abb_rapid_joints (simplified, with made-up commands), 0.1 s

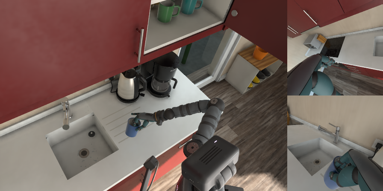R joints 60 116 -95 120 -149 -1 -92, 349 -393 306, 34 38 -86, 91 -38 20, 0, tips 19 42 123, 20 65 129, 5 51 119, -12 47 115, -36 121 88. L joints 161 14 -107 27 112 -116 13, 369 184 828, 0 0 -100, -100 0 0, 96, tips 15 12 123, 21 -106 124, 4 -106 125, -13 -107 122, -28 -104 102. Torso joints 848. Camera 319 309 1484, 2 -63 -78, -98 -16 10
T_ROB_R: MoveAbsJ [59.6,116.2,-95.1,120.1,-148.7,-0.6,-91.6], v10, fine, tool0;
T_ROB_R: g_MoveTo 0.3;
T_ROB_R: Set_thumb [18.7,42.4,123.4];
T_ROB_R: Set_index [19.5,64.7,128.6];
T_ROB_R: Set_middle [4.7,50.7,119.1];
T_ROB_R: Set_ring [-11.8,46.6,114.5];
T_ROB_R: Set_little [-36.5,121.3,88.1];
T_ROB_L: MoveAbsJ [160.9,14.3,-106.7,26.6,112.0,-115.7,12.7], v10, fine, tool0;
T_ROB_L: g_MoveTo 96.0;
T_ROB_L: Set_thumb [15.0,12.0,123.1];
T_ROB_L: Set_index [21.1,-105.6,124.2];
T_ROB_L: Set_middle [4.0,-106.2,125.3];
T_ROB_L: Set_ring [-12.6,-106.9,121.5];
T_ROB_L: Set_little [-28.2,-104.4,102.2];
Set_torso [848.0];

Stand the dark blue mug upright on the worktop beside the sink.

T_ROB_R: MoveAbsJ [57.6,120.0,-96.8,121.8,-153.1,1.4,-96.4], v300, fine, tool0;
T_ROB_R: g_MoveTo 0.0;
T_ROB_R: Set_thumb [10.7,64.6,112.1];
T_ROB_R: Set_index [21.2,55.9,127.0];
T_ROB_R: Set_middle [4.8,48.4,118.0];
T_ROB_R: Set_ring [-10.1,37.3,108.0];
T_ROB_R: Set_little [-36.8,121.0,88.5];
T_ROB_L: MoveAbsJ [160.8,14.3,-106.6,26.7,112.0,-115.6,12.7], v10, fine, tool0;
